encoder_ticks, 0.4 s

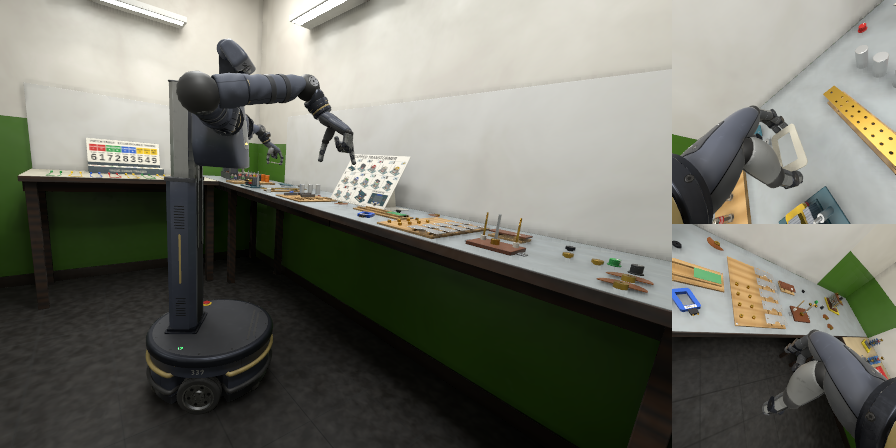R joints 76 90 -60 124 74 -76 44, 454 -395 1038, 0 0 -100, 99 -14 0, 61, tips 15 -6 125, 15 97 126, 6 43 74, -10 41 66, -21 39 60. L joints 86 125 -83 79 104 -60 -21, 201 775 995, 0 -1 -100, -89 -46 1, 72, tips 15 -3 124, 24 -90 125, 7 -90 126, -10 -41 64, -22 -39 58. Torso joints 653. Base. Camera 313 -1358 1025, 15 97 -19, 99 -14 8
2914,3067,1366,3461,2886,1184,2546,61,15,-6,125,15,97,126,6,43,74,-10,41,66,-21,39,60,3029,3467,1106,2950,3228,1368,1813,72,15,-3,124,24,-90,125,7,-90,126,-10,-41,64,-22,-39,58,653,0,0,2048

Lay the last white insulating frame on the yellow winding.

2913,3066,1366,3461,2885,1184,2548,61,15,-6,125,15,100,125,6,43,75,-10,41,66,-21,39,60,3029,3468,1107,2950,3229,1367,1811,71,15,-4,124,24,-89,125,6,-90,126,-10,-41,64,-21,-39,58,653,0,0,2136
